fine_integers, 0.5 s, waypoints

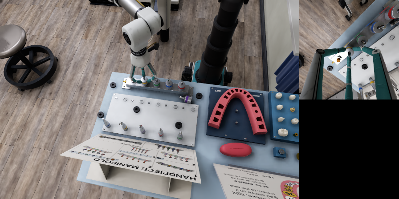R 422 -345 58, 0 0 -100, 95 32 0, 25, tips 0 -18 199, 17 10 199, -17 9 199. Base. Camera 905 -146 868, -42 -17 -89, -22 97 -8
42202,-34491,5768,18322,25515,3,2537,0,-1830,19880,1746,961,19902,-1685,884,19906,0,0,0

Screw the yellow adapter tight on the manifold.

42270,-34320,5616,29588,10619,-9,1079,0,-335,19381,-483,166,19097,386,-440,19108,6,11,2
